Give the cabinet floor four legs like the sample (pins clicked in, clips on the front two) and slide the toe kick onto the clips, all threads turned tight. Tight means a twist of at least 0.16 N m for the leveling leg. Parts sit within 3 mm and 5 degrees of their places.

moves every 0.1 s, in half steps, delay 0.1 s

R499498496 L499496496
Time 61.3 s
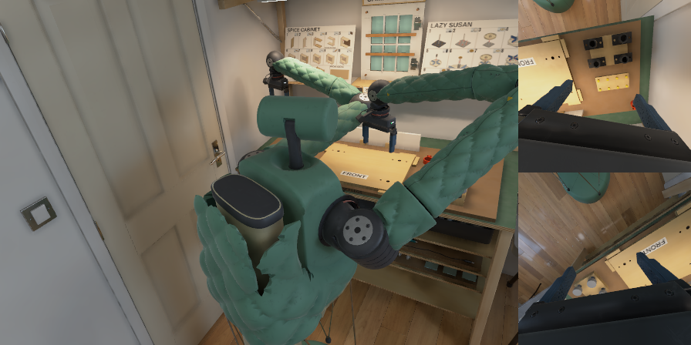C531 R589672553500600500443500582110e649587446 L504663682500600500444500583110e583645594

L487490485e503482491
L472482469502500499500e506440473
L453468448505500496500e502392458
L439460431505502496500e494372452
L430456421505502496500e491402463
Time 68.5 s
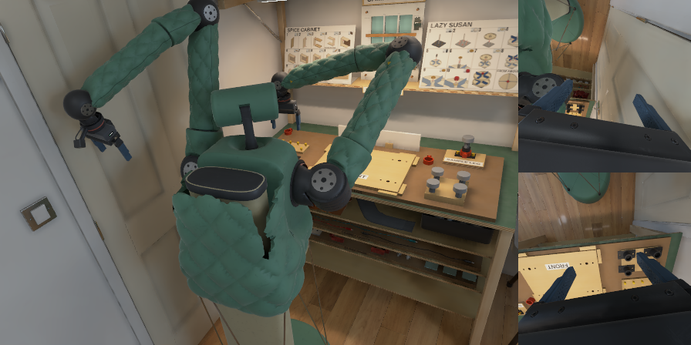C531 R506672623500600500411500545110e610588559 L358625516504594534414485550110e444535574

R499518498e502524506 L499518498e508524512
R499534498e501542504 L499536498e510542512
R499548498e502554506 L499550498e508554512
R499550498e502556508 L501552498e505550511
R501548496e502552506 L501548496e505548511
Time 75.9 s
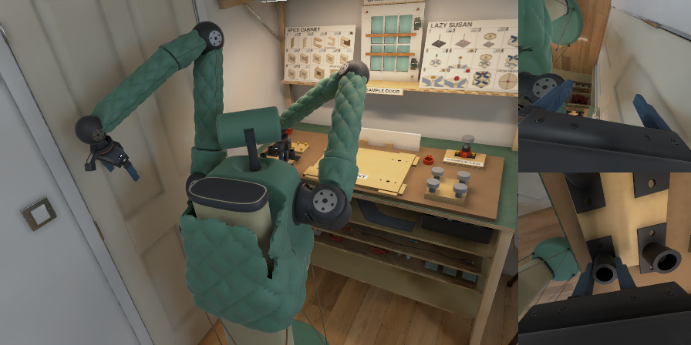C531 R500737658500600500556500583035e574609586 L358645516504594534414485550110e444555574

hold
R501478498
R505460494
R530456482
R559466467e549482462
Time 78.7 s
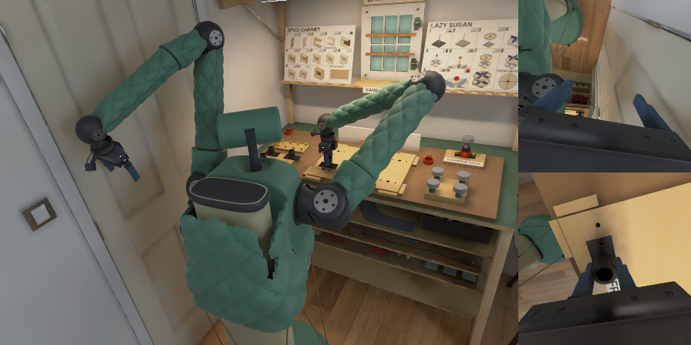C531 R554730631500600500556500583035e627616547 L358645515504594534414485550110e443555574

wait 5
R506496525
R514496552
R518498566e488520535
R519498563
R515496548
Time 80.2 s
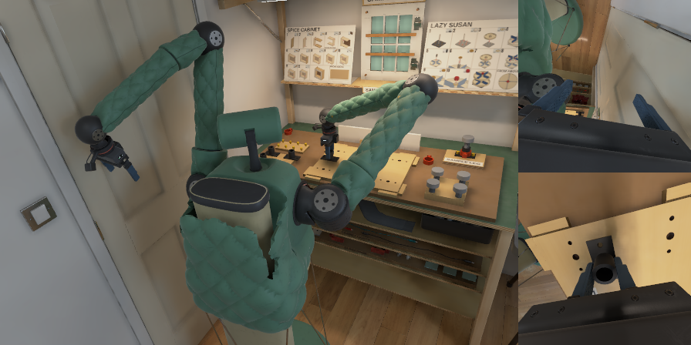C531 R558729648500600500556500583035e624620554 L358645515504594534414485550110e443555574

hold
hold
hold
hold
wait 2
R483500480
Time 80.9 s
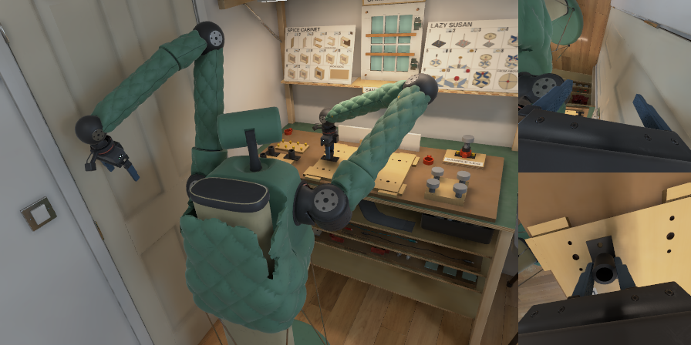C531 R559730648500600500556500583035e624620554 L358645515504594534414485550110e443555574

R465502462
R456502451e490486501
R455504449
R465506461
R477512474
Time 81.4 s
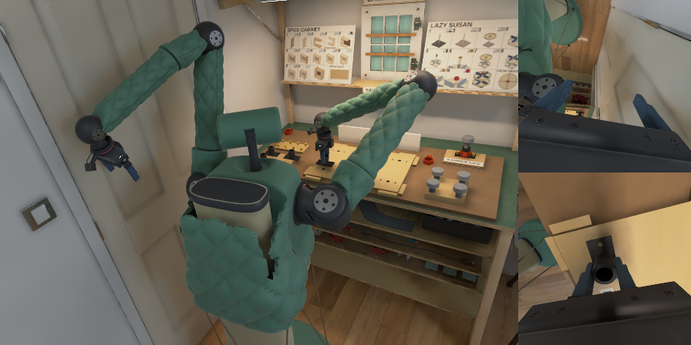C531 R550731638500600500556500583035e623617553 L358645515504594534414485550110e443555574

R488516487
R496520495
R499518498
R499514498
R498506499
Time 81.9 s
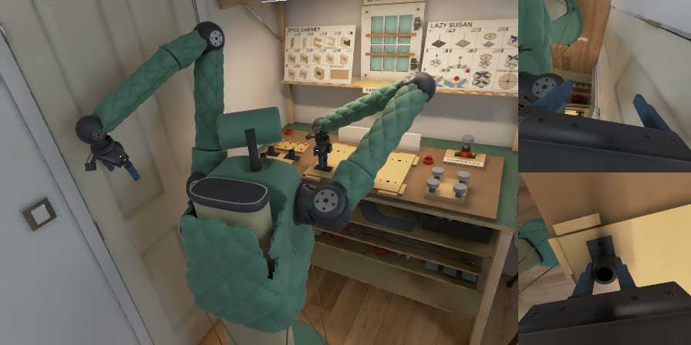C531 R548736636500600500556500583035e623619555 L358645516504594534414485550110e444555574

R499500498
hold
hold
R499500498500500500511
hold
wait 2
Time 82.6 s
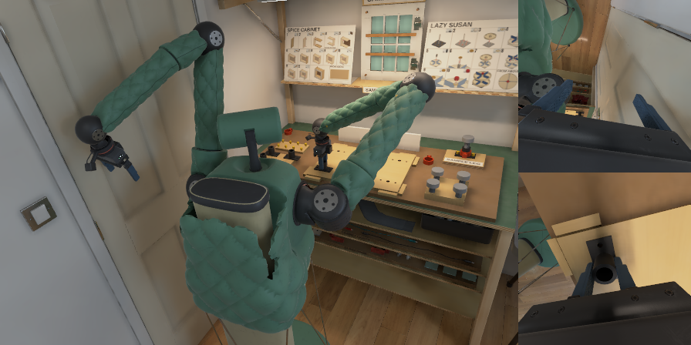C531 R548737636500600500556500583035e623619555 L358645515504594534414485550110e444555574

hold
hold
R499494498
R499474498
R496452501500500500506e495482491
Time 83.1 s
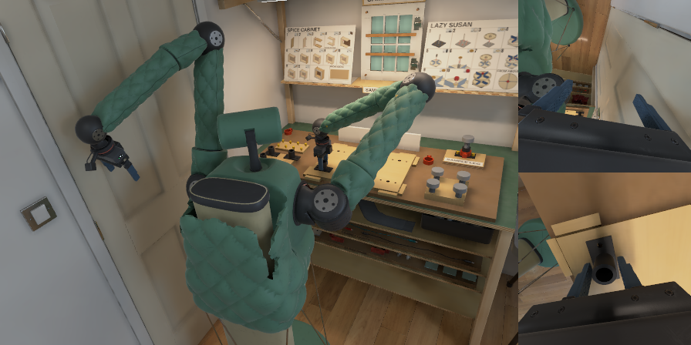C531 R548736636500600500556500583046e623619556 L358645516504594534414485550110e444555574

R487434512
R472434525
R454454548
R439480567e445504567
R430496578e435510581
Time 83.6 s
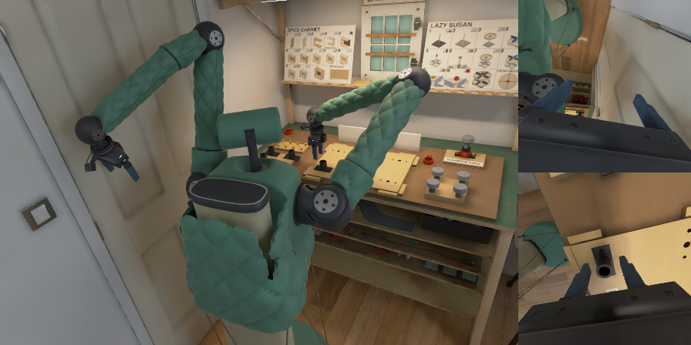C531 R540723645500600500556500583052e615614560 L358645515504594534414485550110e444555574

R426498579
R427500577
R429498576
R432498573e433526569
R440500564e435524560
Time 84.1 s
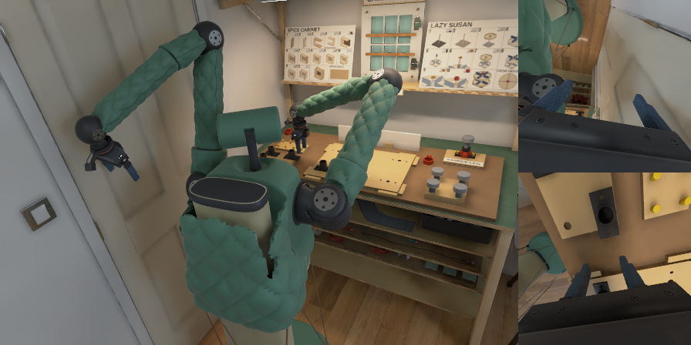C531 R521724666500600499556501583052e598618579 L358645516504594534414485550110e443555574

R448502556
R461504543
R475506527
R487510512
R495506504
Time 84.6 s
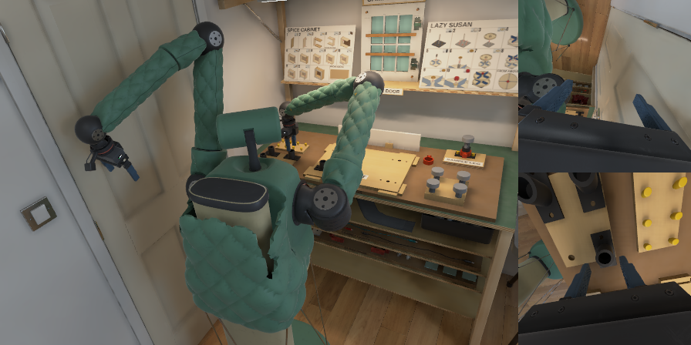C531 R512726676500600499556501583052e588623587 L358645516504594534414485550110e444555574

hold
hold
R501496498
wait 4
R503496495
hold
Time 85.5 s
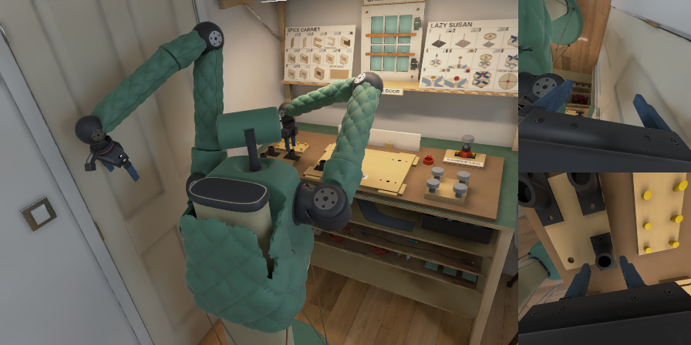C531 R511726676500600500556500583052e588623588 L358645516504594534414485550110e444555574

R503496497
hold
hold
R501516498
R501534498502500499500
R501544498
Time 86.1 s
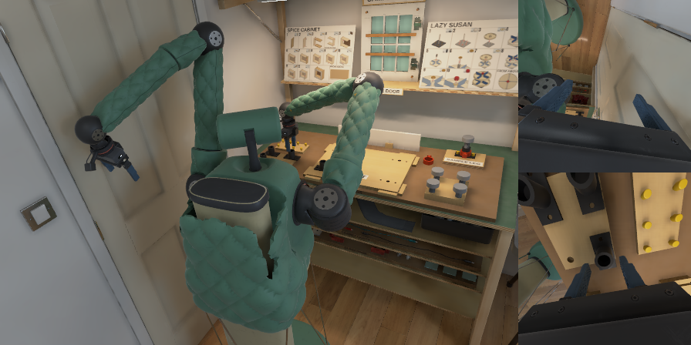C531 R512727676500600500556500583052e588624588 L358645516504594534414485550110e444555574

R499538498
R499530496
R501520496
R501508498
Re495506506
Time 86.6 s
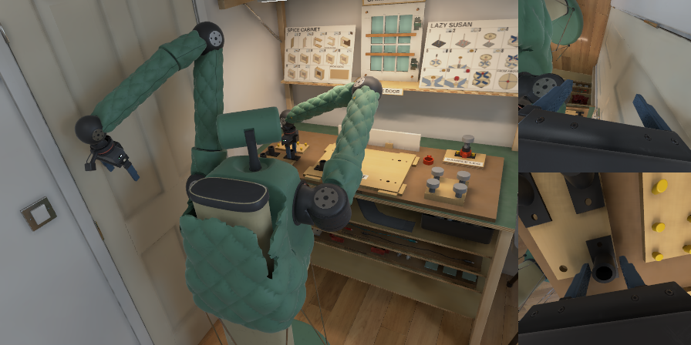C531 R512737676500600500556500583052e588628591 L358645516504594534414485550110e444555574

hold
R501496498500500500460
R501496498500500500460
R501496498500500500460
R501496498500500500490
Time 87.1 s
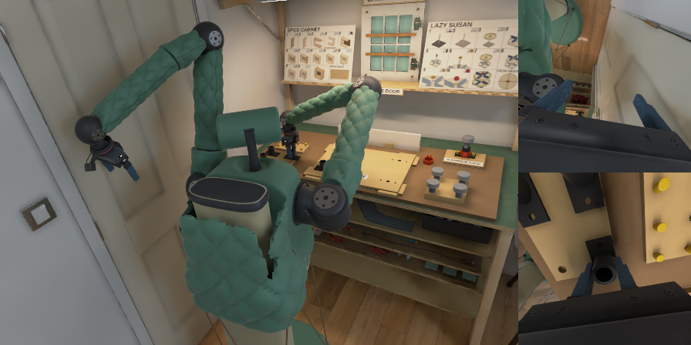C531 R512737676500600500556500583036e588628591 L358645516504594534414485550110e444555574

R499496498500500500490
R499496498500500500490
hold
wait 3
R501476498
R509456495
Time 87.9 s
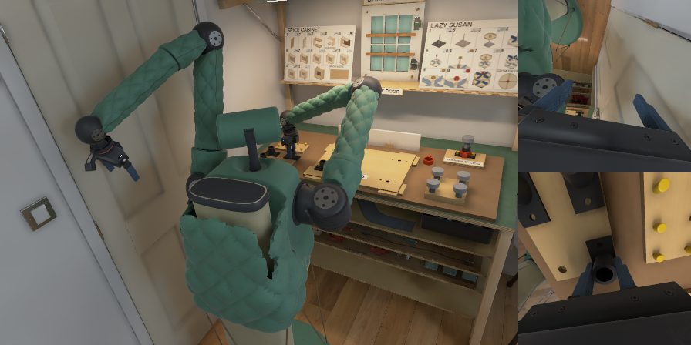C531 R512737676500600500556500583035e587628591 L358645516504594534414485550110e444555574

R541452496
R578466495
R605480495e562506464
R614492496e562510464
R616498496e560514465
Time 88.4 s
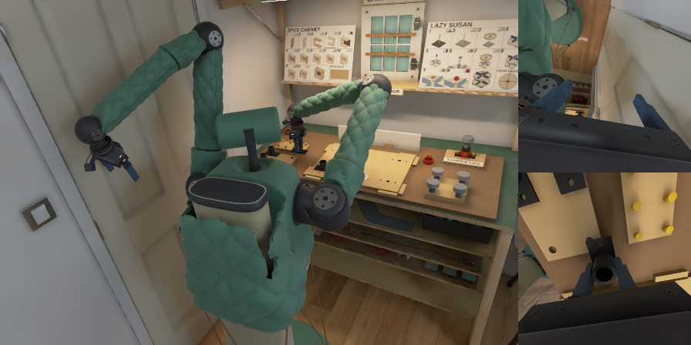C531 R525729676500600500555500583035e597625583 L358645515504594534414485550110e444555574

R614498496e560518463
R614496496e558520463
R616496496e556522464
R611496495e550520466
R607498494e546522467
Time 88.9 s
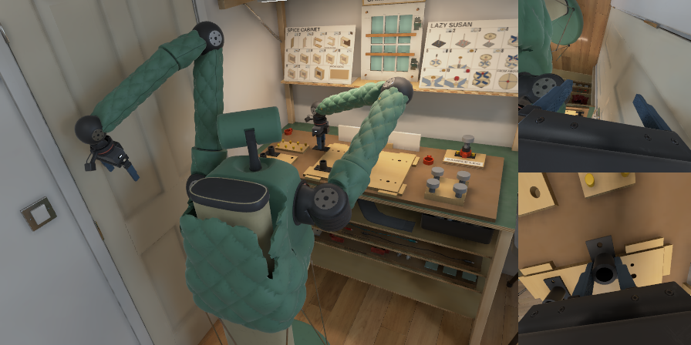C531 R555729676500600500555500583035e613627572 L358645516504594534414485550110e443555574

R592498495e538522474
R572498497e528518481
R549498497
R530498497
R512498498
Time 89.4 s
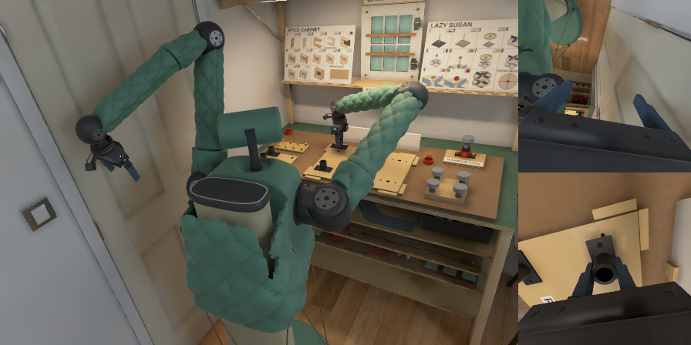C531 R577729675500600500556500583035e622630565 L358645515504594534414485550110e443555574

R504496499
hold
hold
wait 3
R496496501
hold
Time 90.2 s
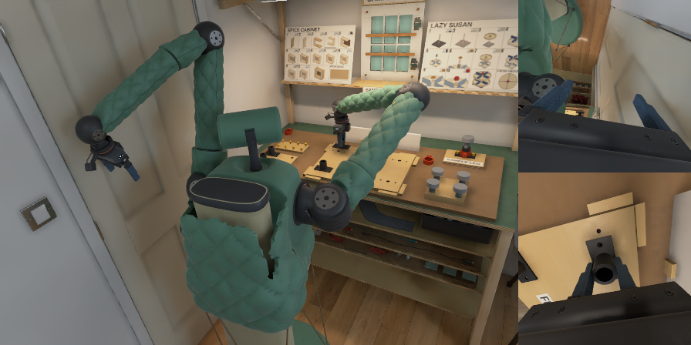C531 R579729675500600500556500583035e623631564 L358645515504594534414485550110e443555574

hold
hold
R487504504
R478512511
R480518510502500499500
R489518505
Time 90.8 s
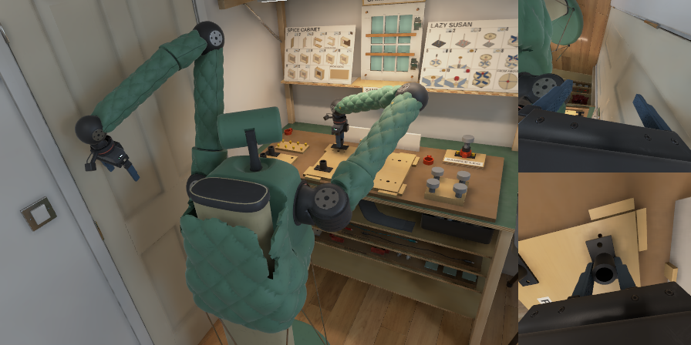C531 R576731677500600500555500583035e621632567 L358645515504594534414485550110e443555574

R496518499
R498516499
R499514498
R499512498
R499506498
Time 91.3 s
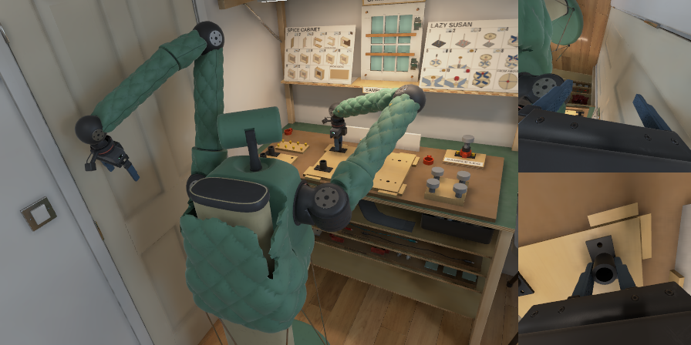C531 R575736677500600501556499583035e621635568 L358645515504594534414485550110e443555574

hold
hold
R499498498500502500511
hold
hold
hold
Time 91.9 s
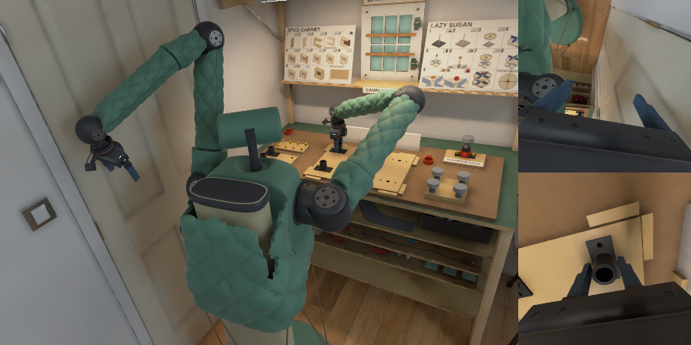C531 R575737677500600500556500583046e621635568 L358645516504594534414485550110e443555574

R499484496
R499462496e492486500
R487440500500500500506
R470428505
R442442509
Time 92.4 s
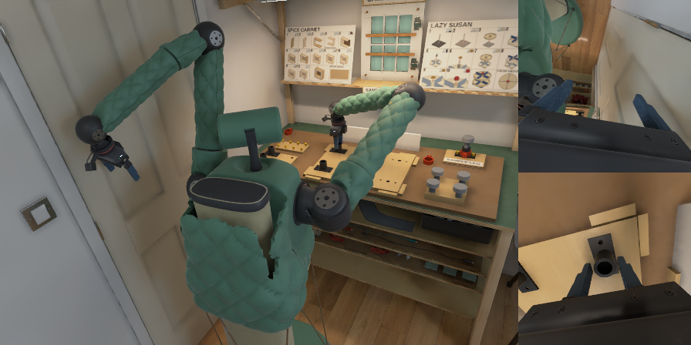C531 R574729677500600500556500583048e619629567 L358645515504594534414485550110e443555574

R414468514
R396490517e443496553
R389498519500498500500e436498557
R389498519e435502555
R390500517e435508555
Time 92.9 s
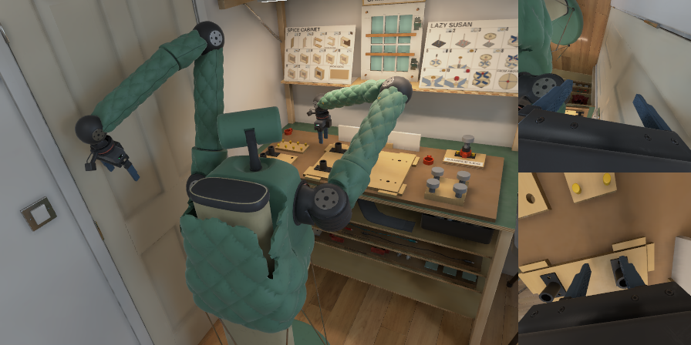C531 R553723681500600500556500583052e609626575 L358645516504594534414485550110e443555574

R392498516e433508554
R392498516e430510553
R393500518e430514551
R393500518e427516549
R393500518e425516548
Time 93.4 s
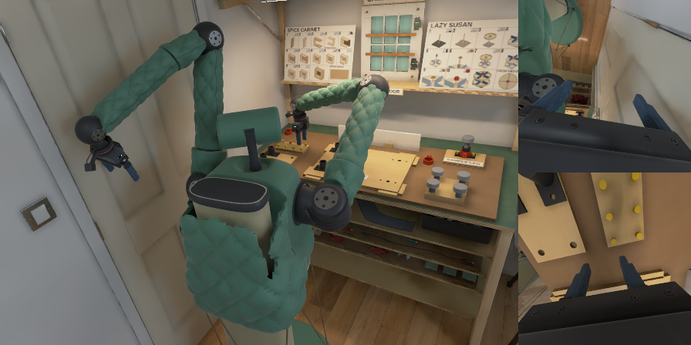C531 R525724687500600500556500583052e591626588 L358646516504594534414485550110e443555574

R394498516e424518546
R398498516e426520544
R398498515e423522542
R410498515e430522536
R424500511e438522529
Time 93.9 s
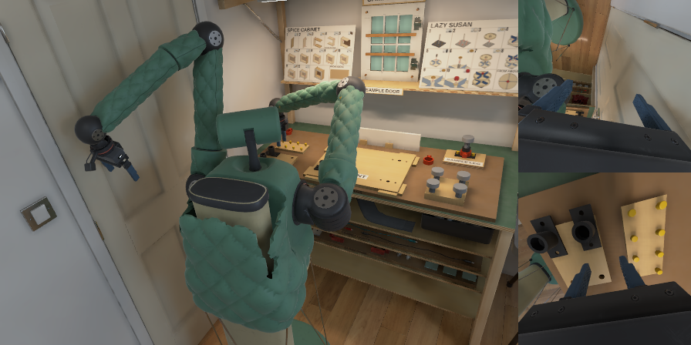C531 R498724692500600500556500583052e572628598 L358645516504594534414485550110e444555574

R448504508e455520522
R468506504
R484504501
hold
R499496498
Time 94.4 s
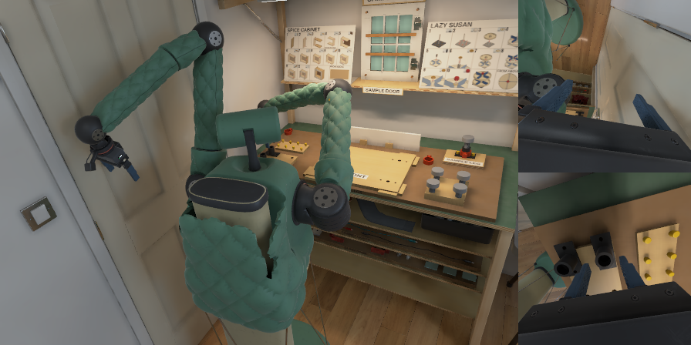C531 R484726694500600500556500583052e562630602 L358645516504594534414485550110e444555574

hold
hold
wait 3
R505498494
hold
hold
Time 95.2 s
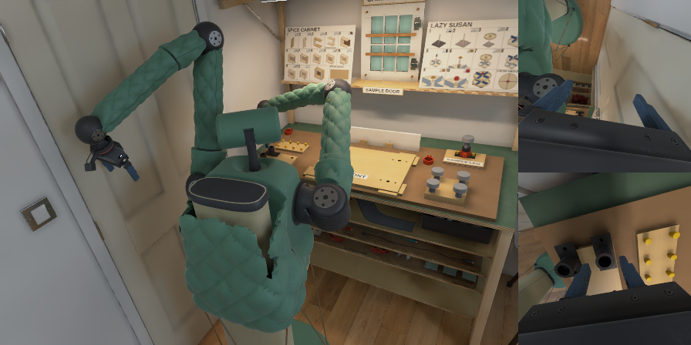C531 R484726694500600500556500583052e562630602 L358645516504594534414485550110e444555574

hold
R501514498
R503534497
R503544497
R501538498
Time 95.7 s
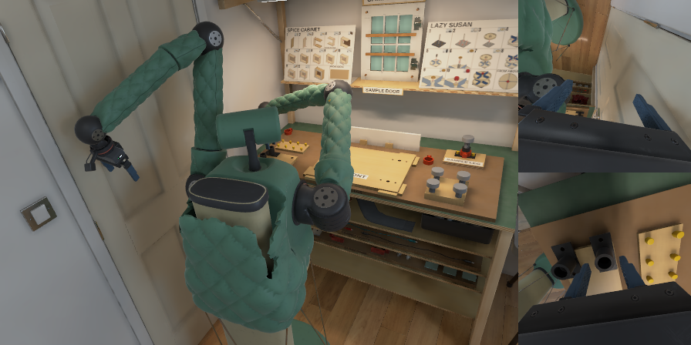C531 R485731694500600500556500583052e562633603 L358645516504594534414485550110e444555574

R499528496
R499518496
hold
hold
R501496498500500500460
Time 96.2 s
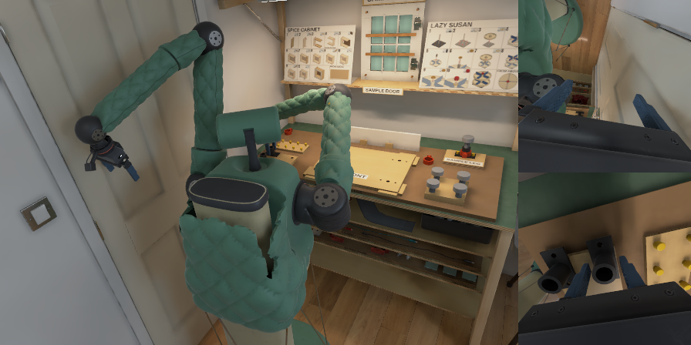C531 R485737694500600500556500583052e562636604 L358645516504594534414485550110e444555574

R501498498500500500460
R501498498500500500460
R501496498500500500464
hold
hold
hold
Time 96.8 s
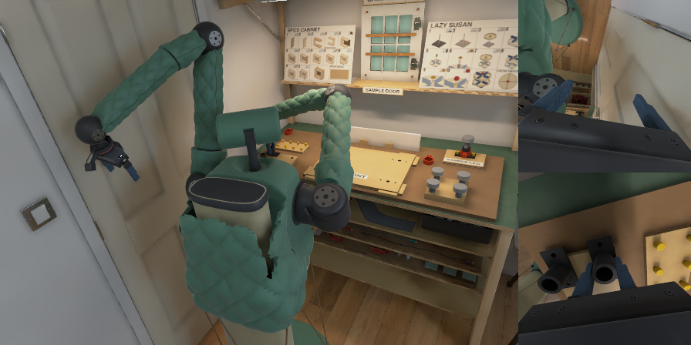C531 R485737694500600500556500583035e562636605 L358645516504594534414485550110e444555574

hold
R501474498
R503450495
R508420491e504468486
R518406482e514458477
R545418463e542456466
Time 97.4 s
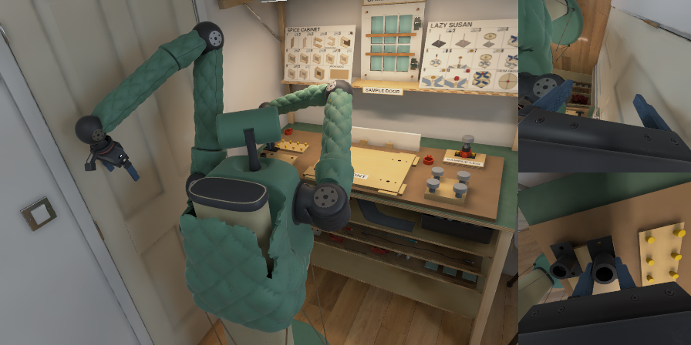C531 R486724693500600500556500583035e564628601 L358645516504594534414485550110e444555574

R570448443e569464458
R588474431e584470453
R591490428e585478451
R592498426e587484448
R592498426e586486445
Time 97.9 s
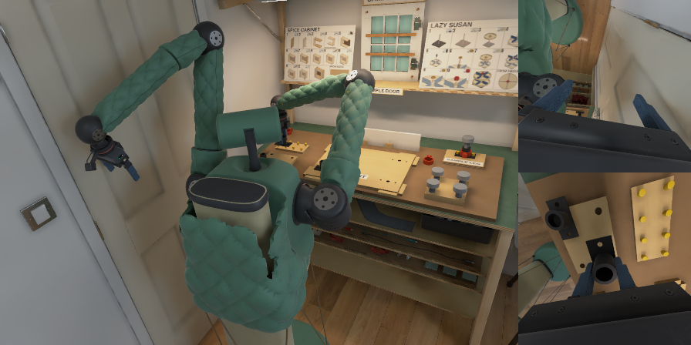C531 R507717677500600501556500583035e585618587 L358645516504594534414485550110e444555574

R590496426e582486441
R592496426e581490437
R592498426e581494436
R594498425e579496432
R592498426e576498428
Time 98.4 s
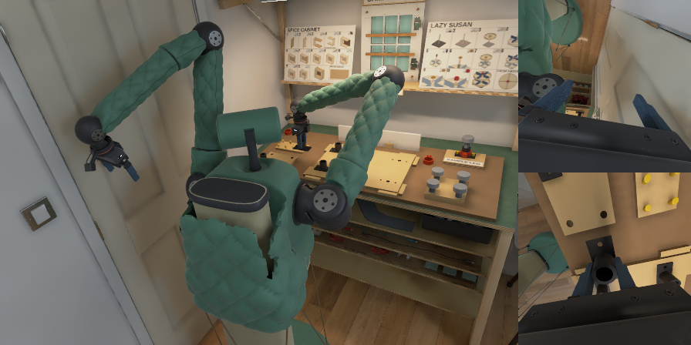C531 R528717660500600500556500583035e602614572 L358645515504594534414485550110e443555574

R592498426e573500425
R588496427e571502424
R589496429e570506422
R592496426e570510416
R590498426e566512415
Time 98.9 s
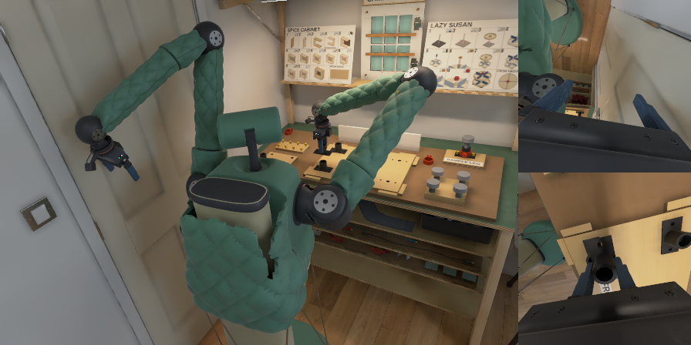C531 R554717639500600500556500583035e625613546 L358645515504594534414485550110e443555574

R589498429e565520413
R589498429e579550409
R590498426e579560403
R592498426e570554399
R587496429e566564400
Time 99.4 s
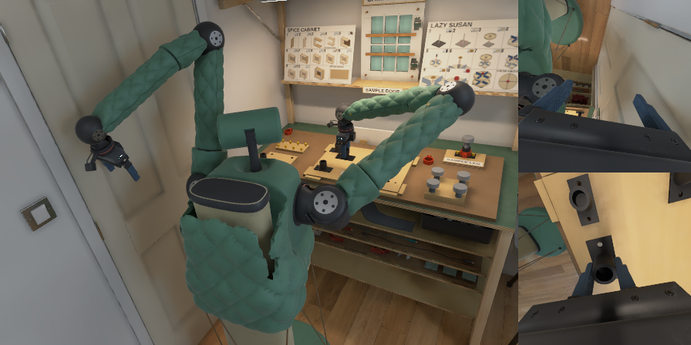C531 R578717621500600501556500583035e644623520 L358645515504594534414485550110e444555574

R588496427
R588498427
R587496429e545572394
R589498429
R588502427
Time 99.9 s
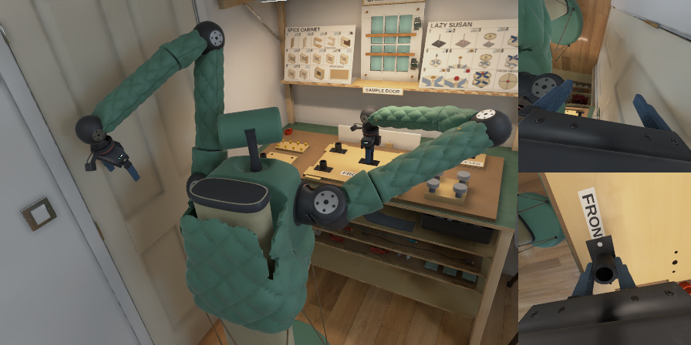C531 R599717604500600500556500583035e655637497 L358645515504594534414485550110e443555574

R583508431
R574520440
R548536460e512558450
R525548480e510548478
R508546491
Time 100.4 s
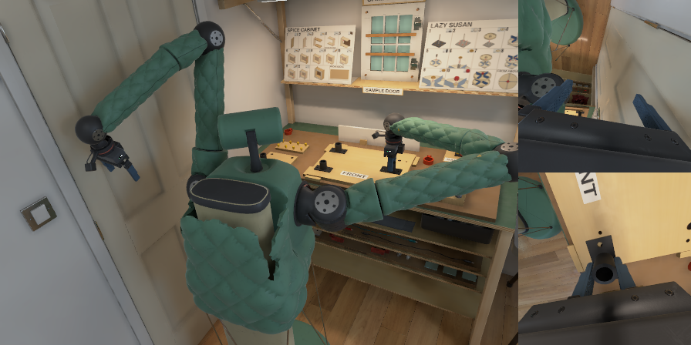C531 R617723589500600500556500583035e660653473 L358645515504594535414485550110e443555575

R499530498
R498510499
R498500499
hold
hold
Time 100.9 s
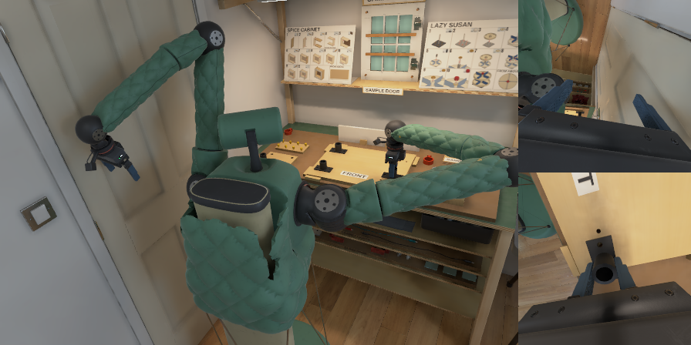C531 R618729589500600500556500583035e661657472 L358645515504594534414485550110e443555575

hold
hold
hold
R496496499
R492496502
hold
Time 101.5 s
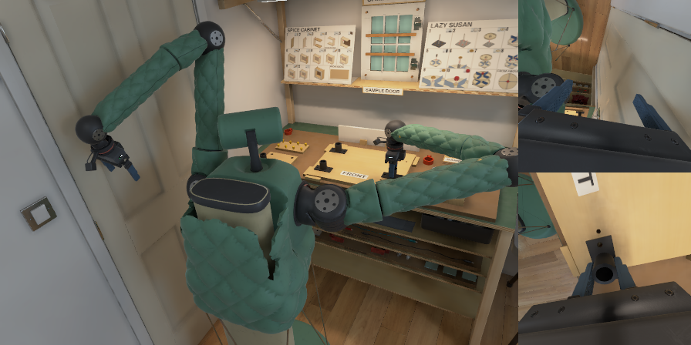C531 R618729589500600500556500583035e661657472 L358645515504594534414485550110e443555575

hold
hold
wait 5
R496498499
R487504506
R480512510
